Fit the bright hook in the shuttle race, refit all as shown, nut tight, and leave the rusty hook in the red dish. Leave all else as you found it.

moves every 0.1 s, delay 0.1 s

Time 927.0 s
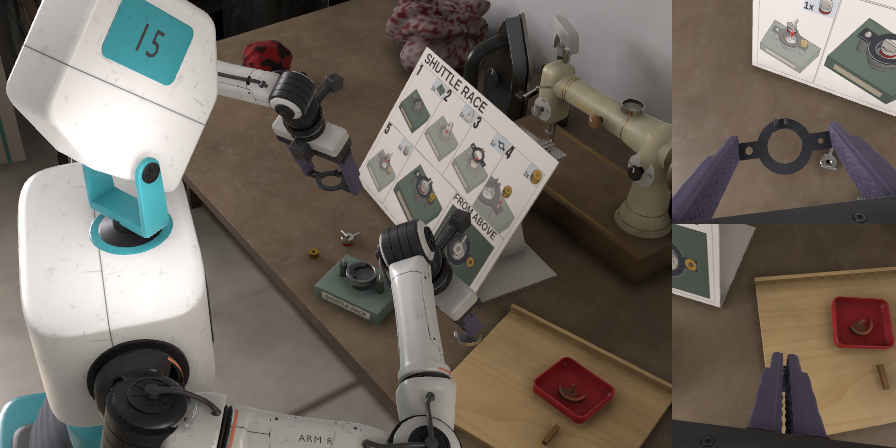C539 R553767521542586530560499420004e526728428 L501770616524590535583500444096e415711620

R478497528500483500500
R477498528500483500500
R477498527500482500500
R478498527501482500500
R477498527501483500500
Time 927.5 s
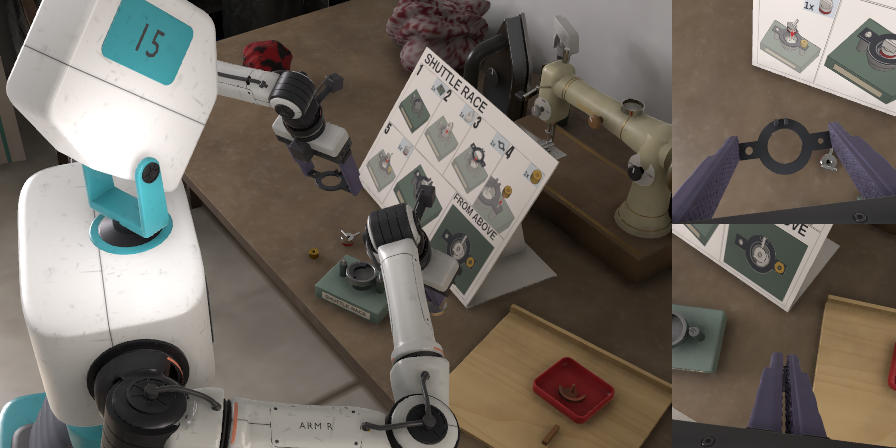C539 R540766536529586543584499445004e525727435 L501770616524590535583500444096e415711620

R477498527500483500500
R477497527500482500500
R477498526500482500500
R477499526501483500500
R477500526501483500500
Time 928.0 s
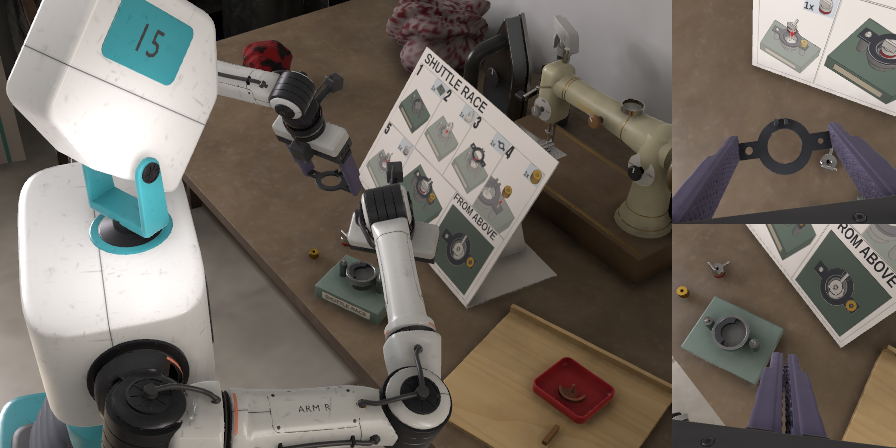C539 R528765551513586550597499476004e524726445 L501770616524590535583500444096e415711620

R477502526500483500500
R478505525500483500500
R480511523501483500500
R483517518501484500500
R490517510500489500500
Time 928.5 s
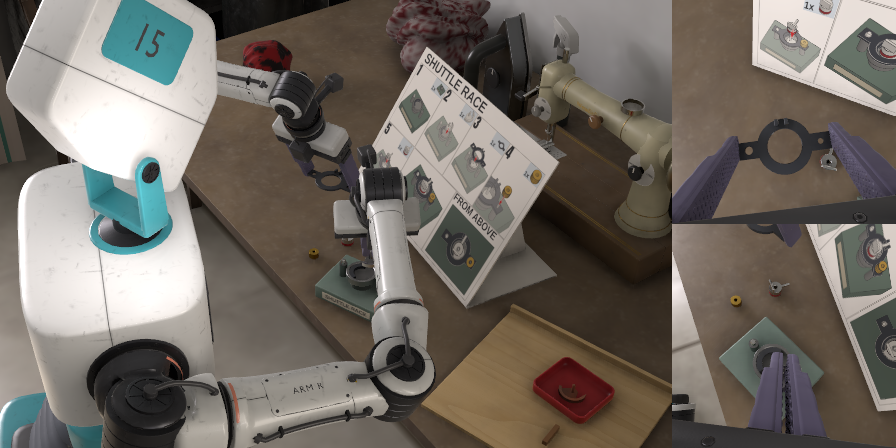C539 R515767565496586551600500509004e519727457 L500770616524590535583500444096e415711620

R496514504500494500500
R499508500
hold
hold
hold
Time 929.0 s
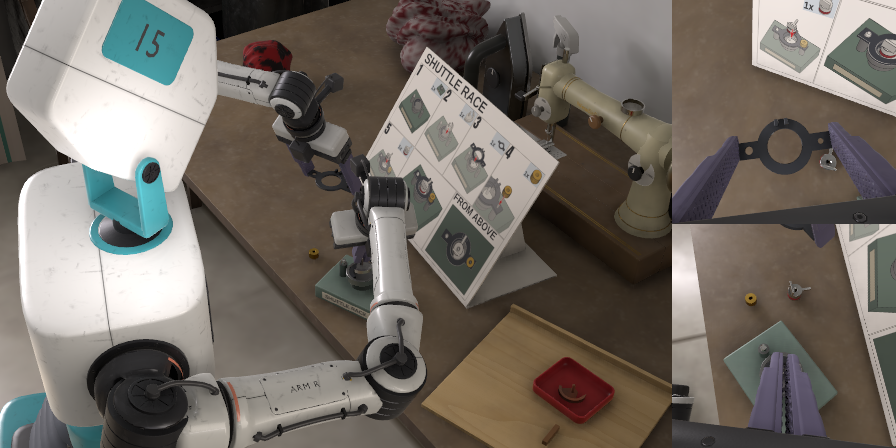C539 R512773568490586551598500521004e518730460 L501770616524590535583500444096e414711620

R500503500
R500507501
R500508501
R500506500
R500506500
R500505500
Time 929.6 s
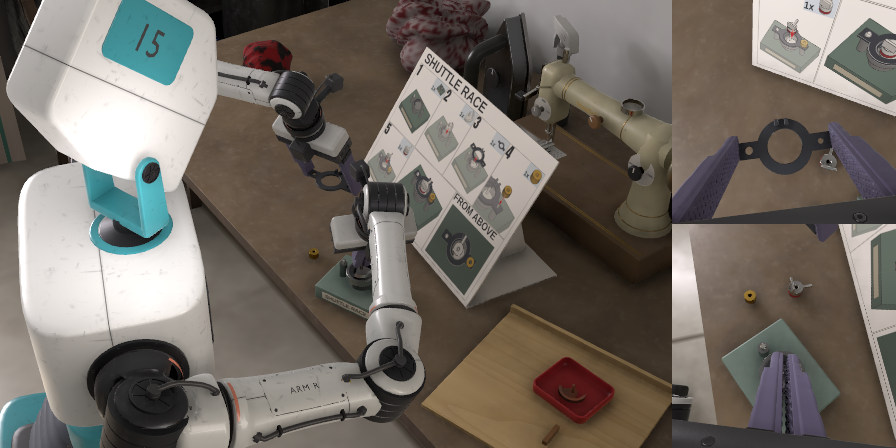C539 R512776568490586551598500521004e517731460 L500770616524590535583500444096e414711620

R500503500
hold
hold
hold
R500502500
R500504500
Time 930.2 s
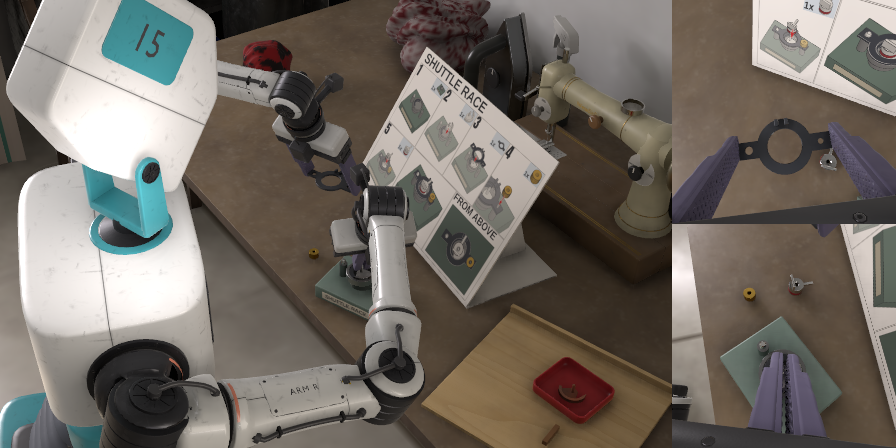C539 R512778568490586551598500521004e517732460 L501770616524590535583500444096e414711620

hold
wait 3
R500501500500500500533
hold
hold
hold
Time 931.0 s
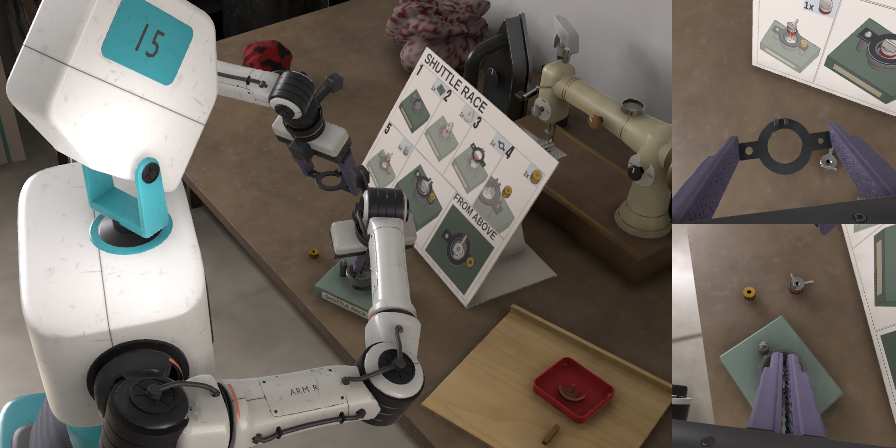C539 R512779568490586551598500521010e517732460 L500770616524590535583500444096e414711620

hold
hold
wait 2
R500493500 L502500493
R500485498 L504500485
R501478490499501500500 L507500474
